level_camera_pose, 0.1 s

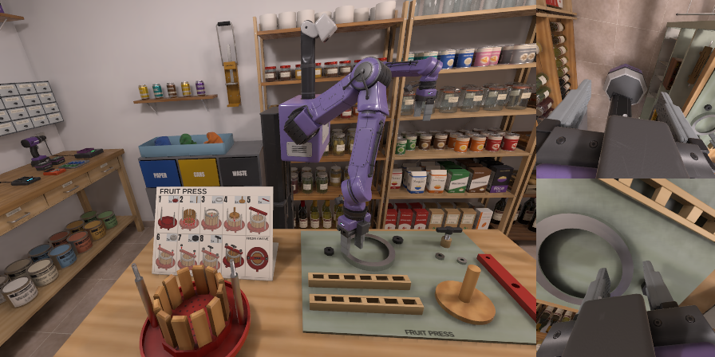R 237 557 668, 0 100 0, -88 0 -48, 49. L 708 257 1206, 0 100 0, -13 0 -99, 94. Base. Camera 625, -3 40 92, 100 7 0
R559639417500600500412500452049 L677564551500600500487500401094 B500500500

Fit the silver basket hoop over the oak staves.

R559646417 L677564552
